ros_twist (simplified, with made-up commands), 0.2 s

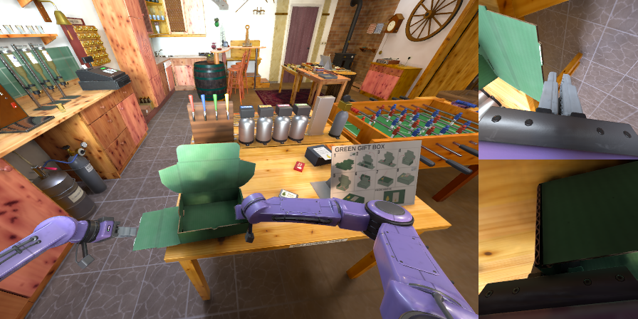R 513 -107 35, 50 8 -86, -1 100 9, 13. L 514 334 33, 30 -49 -81, 16 87 -47, 9. Base. Camera 135 -16 638, 77 -15 -63, -19 -98 0

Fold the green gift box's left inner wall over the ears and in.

right_twist: {linear: {x: 0.000, y: 0.000, z: 0.000}, angular: {x: 0.00, y: 0.00, z: 0.00}}
right_gripper: {position: 0.000}
left_twist: {linear: {x: -0.004, y: -0.058, z: -0.038}, angular: {x: 0.00, y: 0.00, z: 0.00}}
left_gripper: {position: 0.000}
cmd_vel: {linear: {x: 0.000, y: 0.000}, angular: {z: 0.00}}
